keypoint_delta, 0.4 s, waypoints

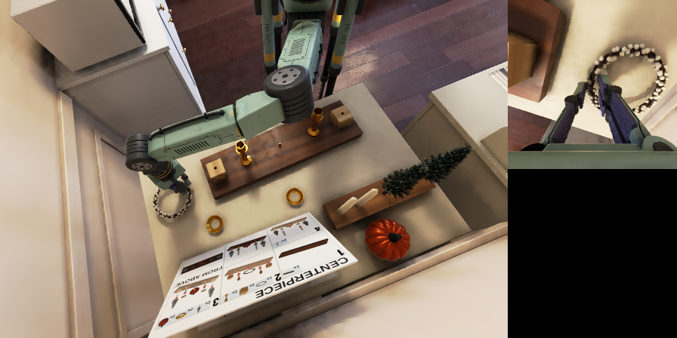R -317 711 232, 0 100 -1, -69 -1 -72, 21. Base. Camera 754, -11 93 36, 99 12 0

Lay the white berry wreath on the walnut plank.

R593380556481501495520501504 B500500500
